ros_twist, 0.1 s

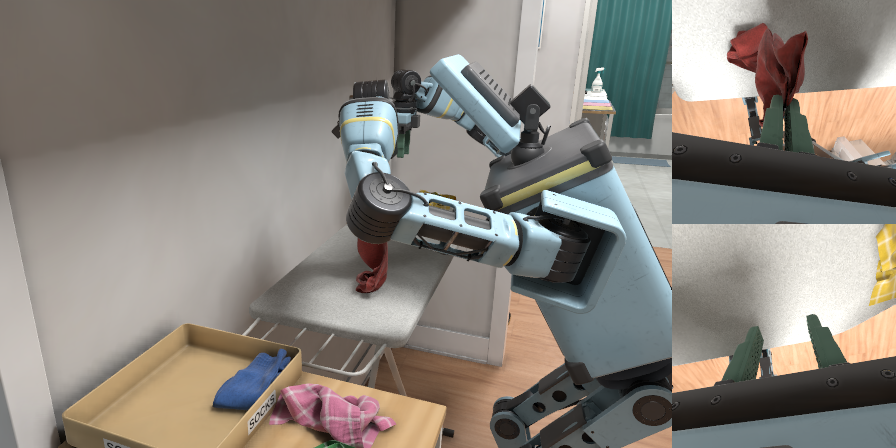R 481 -376 1131, 1 0 -100, -7 -100 0, 49. L 443 68 1144, -5 -25 -97, -25 -93 26, 5. Base. Camera 155 1249 1466, 30 -90 -33, -95 -32 -1

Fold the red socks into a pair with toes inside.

right_twist: {linear: {x: 0.002, y: -0.001, z: 0.068}, angular: {x: 0.00, y: 0.00, z: 0.00}}
right_gripper: {position: 0.049}
left_twist: {linear: {x: 0.002, y: 0.001, z: 0.060}, angular: {x: 0.00, y: 0.00, z: 0.00}}
left_gripper: {position: 0.002}
cmd_vel: {linear: {x: 0.000, y: 0.000}, angular: {z: 0.00}}
